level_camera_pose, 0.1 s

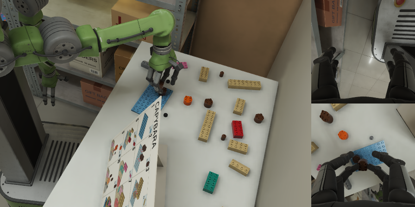R 83 914 799, 10 99 -10, -72 0 -69, 42, tips 18 -29 147, 18 29 146, -18 18 145, -18 -19 145. L -425 1330 1090, -6 99 13, -10 13 -99, 126, tips 18 74 147, 18 -74 147, -18 -74 147, -18 74 147. Base. Camera 1815, 5 79 61, 100 -6 0
R521728450510599490428500431042t500500500i500500500m500500500r500500500 L394833523494599513490513401126t500500500i500500500m500500500r500500500 B500500500

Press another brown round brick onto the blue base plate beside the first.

R519734459512599493445501416042m500488495r500513494
